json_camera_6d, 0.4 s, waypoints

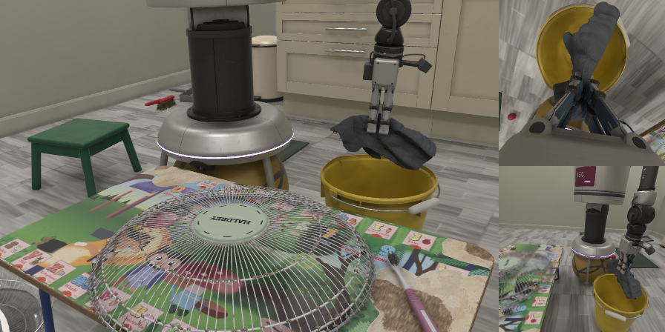R 304 -98 1082, -2 92 40, -30 37 -88, 6. Camera 727, -4 -92 -38
{"arm": {"position": [0.304, -0.098, 1.082], "rotation": [0.952, 0.135, -0.273, -0.304, 0.373, -0.876], "gripper": 0.006}}

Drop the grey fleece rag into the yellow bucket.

{"arm": {"position": [0.316, -0.054, 1.106], "rotation": [0.961, 0.063, -0.270, -0.274, 0.372, -0.887], "gripper": 0.006}}
